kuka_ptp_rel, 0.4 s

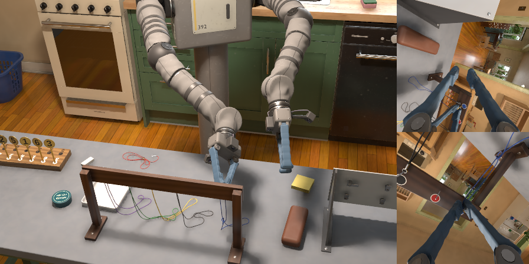R joints 85 5 -115 43 29 -59 -101, 914 -155 1020, 95 -27 -18, 7 71 -70, 1. L joints 96 3 -120 43 72 -32 -20, 902 33 1041, 85 -15 -50, 49 -8 87, 20. Camera 1907 -356 1965, -79 12 -60, 18 98 -5

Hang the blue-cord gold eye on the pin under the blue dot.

R: PTP_REL {A1 -0.34, A2 -0.45, A3 -0.15, A4 -1.36, A5 -0.25, A6 1.01, A7 -0.29}
R: GRIP(0.0)
